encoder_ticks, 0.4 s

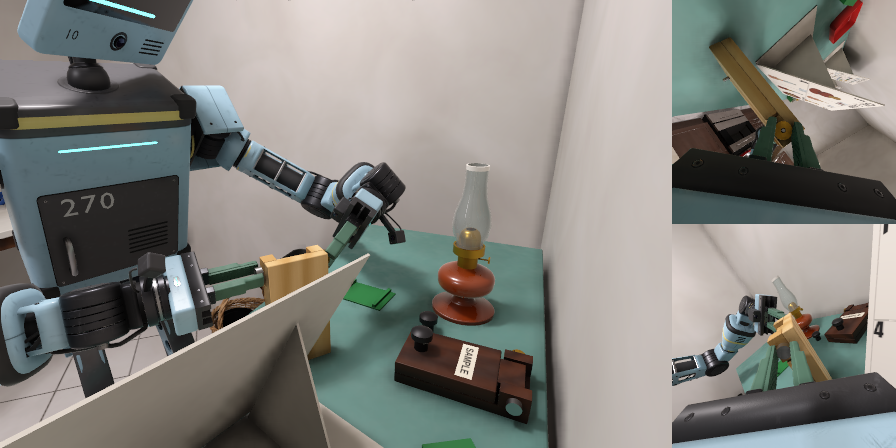R joints 73 30 -68 100 128 -12 130, 517 67 1019, 28 96 2, 90 -26 -34, 18. L joints 61 43 -26 92 108 -70 -111, 554 196 1022, 20 -90 -39, 62 -19 76, 22. Torso joints 448. Base. Camera 983 -201 1283, -68 65 -33, 70 72 -1
2876,2386,1270,3185,3507,1909,3526,18,2744,2538,1753,3100,3273,1255,789,22,448,0,0,2048

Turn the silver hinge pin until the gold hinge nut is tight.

2898,2393,1243,3183,3583,1919,3654,0,2743,2537,1754,3101,3274,1258,791,0,448,0,0,2048
